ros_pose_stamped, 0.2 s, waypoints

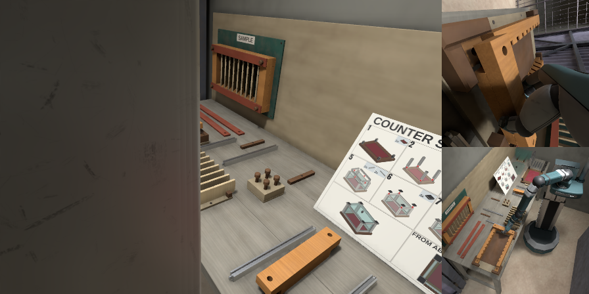R 517 -469 52, -8 -58 -81, 99 -10 -3, 34, tips 16 23 124, 21 71 125, 4 71 125. Base. Camera -251 -36 482, 66 -57 -49, -64 -77 3
pose: {position: {x: 0.5166, y: -0.4690, z: 0.0517}, orientation: {x: 0.704, y: 0.641, z: -0.235, w: 0.196}}
gripper: {position: 0.0337}
thumb: {thumb_x: 0.0162, thumb_y: 0.0226, thumb_z: 0.1240}
index: {index_x: 0.0206, index_y: 0.0715, index_z: 0.1251}
middle: {middle_x: 0.0042, middle_y: 0.0713, middle_z: 0.1252}
base: {forward: 0.0000, left: 0.0000, turn_left: 0.000}

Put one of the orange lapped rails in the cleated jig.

pose: {position: {x: 0.5143, y: -0.4662, z: 0.0469}, orientation: {x: 0.703, y: 0.642, z: -0.235, w: 0.194}}
gripper: {position: 0.0188}
thumb: {thumb_x: 0.0166, thumb_y: 0.0520, thumb_z: 0.1141}
index: {index_x: 0.0202, index_y: 0.0507, index_z: 0.1190}
middle: {middle_x: 0.0045, middle_y: 0.0613, middle_z: 0.1217}
base: {forward: -0.0001, left: 0.0000, turn_left: 0.000}
